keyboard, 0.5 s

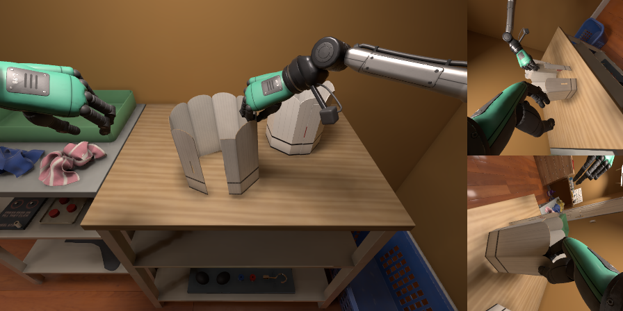R 56 314 484, -7 85 52, -99 1 -15, 0, tips 16 42 124, 24 53 125, 9 52 125, -10 43 56, -22 41 51. L -252 232 326, -12 85 52, -97 0 -23, 31, tips 15 -24 125, 24 -70 125, 6 -70 126, -10 -40 66, -22 -39 60. Base. Head 0 36. Camera 1317, 0 67 74, 100 0 0

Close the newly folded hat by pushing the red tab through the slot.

R> d2 f1 w1 q1 L> w1
